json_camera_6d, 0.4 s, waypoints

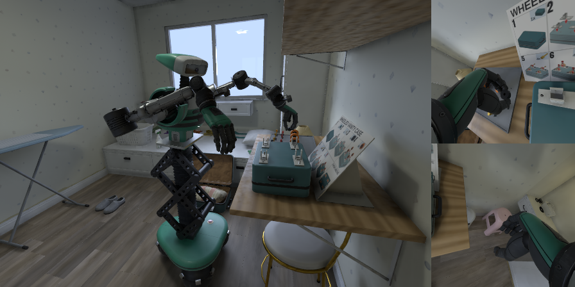R 26 12 686, 5 95 31, 57 22 -79, 42, tips 15 18 125, 21 75 125, 4 76 125, -12 76 122, -28 78 109. L 407 -86 1140, 3 96 29, -93 13 -33, 18, tips 16 -30 124, 23 -64 125, 6 -61 125, -10 -43 56, -22 -42 51. Base. Camera 1336, -4 -95 -30
{"right": {"position": [0.026, 0.012, 0.686], "rotation": [0.819, -0.216, 0.532, 0.572, 0.223, -0.789], "gripper": 0.042, "thumb": [0.015, 0.018, 0.125], "index": [0.021, 0.075, 0.125], "middle": [0.004, 0.076, 0.125], "ring": [-0.012, 0.076, 0.122], "little": [-0.028, 0.078, 0.109]}, "left": {"position": [0.407, -0.086, 1.140], "rotation": [0.355, 0.257, -0.899, -0.934, 0.132, -0.331], "gripper": 0.018, "thumb": [0.016, -0.030, 0.124], "index": [0.023, -0.064, 0.125], "middle": [0.006, -0.061, 0.125], "ring": [-0.010, -0.043, 0.056], "little": [-0.022, -0.042, 0.051]}, "base": [0.000, 0.000, 0.000]}

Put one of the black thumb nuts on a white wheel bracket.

{"right": {"position": [0.026, 0.012, 0.686], "rotation": [0.819, -0.216, 0.532, 0.572, 0.224, -0.789], "gripper": 0.042, "thumb": [0.015, 0.019, 0.124], "index": [0.021, 0.075, 0.125], "middle": [0.004, 0.076, 0.125], "ring": [-0.012, 0.076, 0.122], "little": [-0.028, 0.078, 0.109]}, "left": {"position": [0.322, -0.056, 1.102], "rotation": [0.676, 0.191, -0.712, -0.736, 0.217, -0.641], "gripper": 0.003, "thumb": [0.017, -0.041, 0.121], "index": [0.022, -0.058, 0.123], "middle": [0.006, -0.057, 0.123], "ring": [-0.011, -0.043, 0.056], "little": [-0.021, -0.041, 0.051]}, "base": [0.000, 0.000, 0.000]}
